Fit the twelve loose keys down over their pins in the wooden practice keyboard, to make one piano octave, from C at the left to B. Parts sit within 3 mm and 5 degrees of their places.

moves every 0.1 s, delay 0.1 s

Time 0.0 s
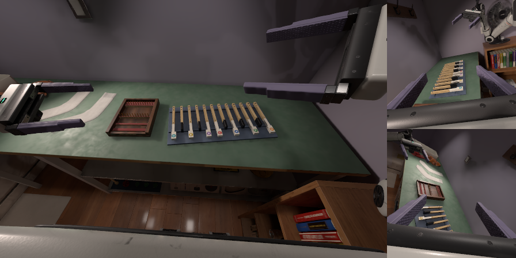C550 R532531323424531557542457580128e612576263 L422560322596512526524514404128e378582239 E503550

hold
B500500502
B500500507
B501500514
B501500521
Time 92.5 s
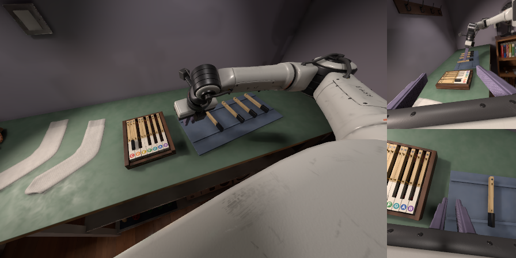C550 R496602344481591538590500544021e580542327 L386560271570512570569514429128e390582176 E473550

R550500515500498499500
R550500515
R548500514500499500500
R543502512
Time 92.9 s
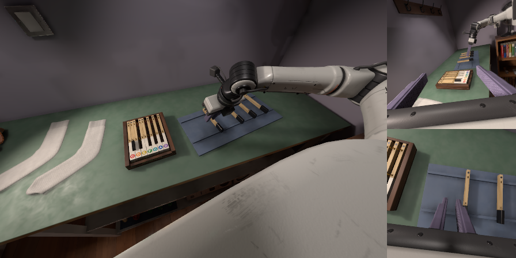C550 R518603351481591538589500546021e603540315 L386562271570512570569514429128e390583176 E473550

R527507508
R512511504
R504509502500500499500
hold
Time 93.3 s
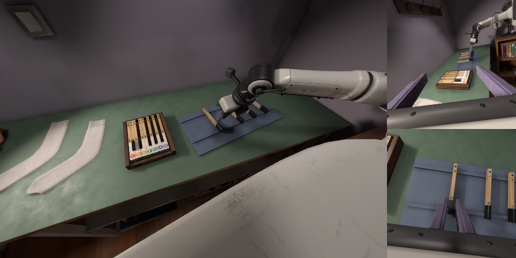C550 R528606354480591538589500546021e613539306 L386562271570512570569514429128e390583176 E473550

hold
hold
R500506500
R499513500
R499517500
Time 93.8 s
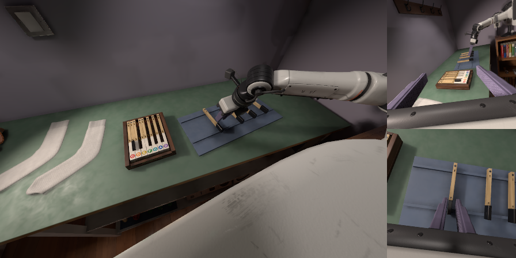C550 R528607354481591538589500546021e613540306 L386561271570512570569514429128e390583176 E473550

R500517500
R501515499
R500512500
R500508500
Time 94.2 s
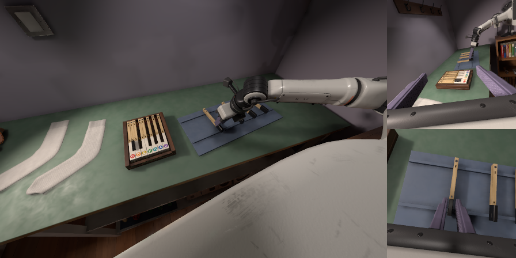C550 R528615354481591538589500546021e612541307 L386561271570512570569514429128e390583176 E473550

hold
R500501500
R500500500500500500479
R500500500
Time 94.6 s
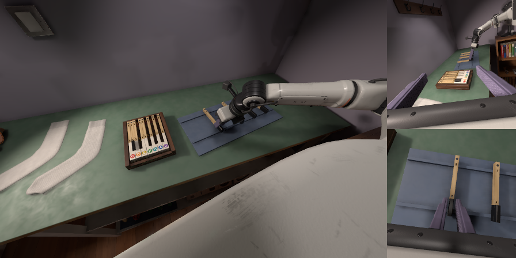C550 R528617354481591538589500546021e612542307 L386561271570512570569514429128e390583176 E473550

hold
hold
hold
hold
hold
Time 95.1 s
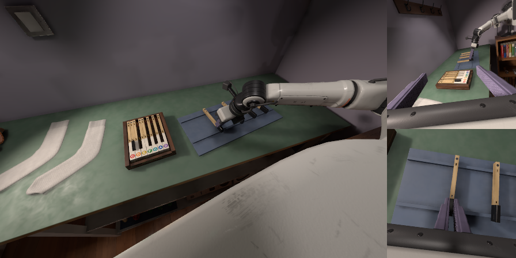C550 R528617354481591538589500546010e612542307 L386561271570512570569514429128e390583176 E473550

hold
R500494500
R500485500
R499472500
R495465498
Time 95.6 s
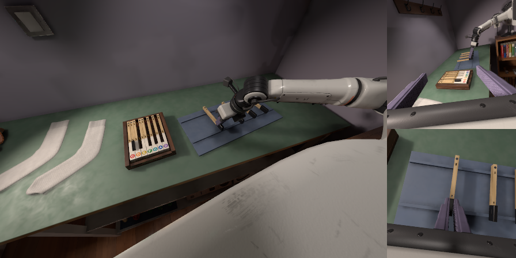C550 R528612354481591538589500546010e612541306 L386561271570512570569514429128e390583176 E473550

R479471494
R461483490500501500500
R452492487500502500500e461504534
R450498486e454503533
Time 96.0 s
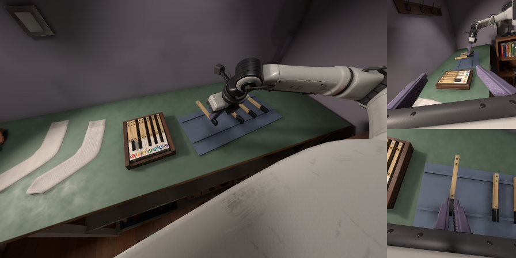C550 R516601351481591538589500545010e606541313 L386561271570512570569514429128e390583176 E473550

R449500485500501500500e452505530
R449500485500501501500e448506525
R449500485500501501500e446503521
R450500485500502501500
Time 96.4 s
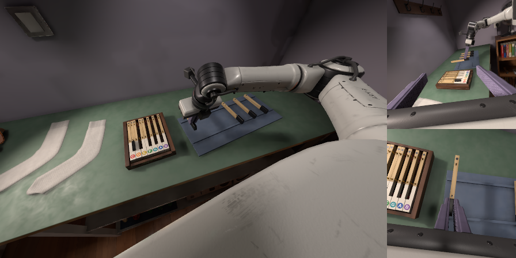C550 R494602344482591538590500543010e584543326 L386562271570512570569514429128e390583176 E473550

R450500486
R449500486500501500500
R449500485500501500500
R449499485501501501500
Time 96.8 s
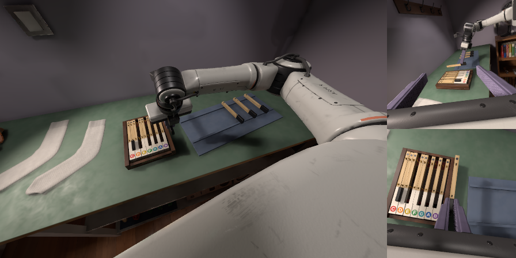C550 R471601337483591538591500541010e558544331 L386561271570512570569514429128e390582176 E473550

R450500485501501501500
R451501486500501501500
R454504487500501501500
R461508489500501501500
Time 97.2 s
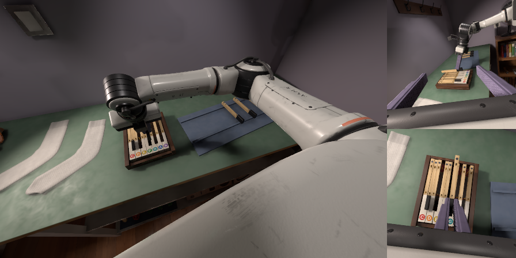C550 R449601330484591539592500539010e534544328 L387561271570512570569514429128e390582176 E473550

R477513493
R491514498
R498509500
hold
